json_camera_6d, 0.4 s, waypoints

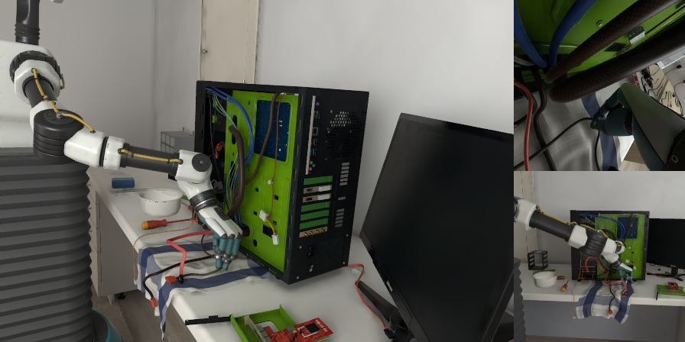R -82 223 927, -14 99 6, 90 15 -40, 0, tips 15 38 126, 16 54 126, 6 44 72, -10 40 64, -21 39 58. Camera 1188, 6 -97 -21
{"arm": {"position": [-0.082, 0.223, 0.927], "rotation": [0.403, 0.003, 0.915, 0.905, 0.150, -0.398], "gripper": 0.000, "thumb": [0.015, 0.038, 0.126], "index": [0.016, 0.054, 0.126], "middle": [0.006, 0.044, 0.072], "ring": [-0.010, 0.040, 0.064], "little": [-0.021, 0.039, 0.058]}}

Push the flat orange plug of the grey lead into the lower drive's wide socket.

{"arm": {"position": [-0.082, 0.223, 0.927], "rotation": [0.403, 0.003, 0.915, 0.905, 0.150, -0.399], "gripper": 0.000, "thumb": [0.016, 0.053, 0.122], "index": [0.018, 0.042, 0.123], "middle": [0.006, 0.044, 0.067], "ring": [-0.009, 0.040, 0.059], "little": [-0.021, 0.040, 0.054]}}
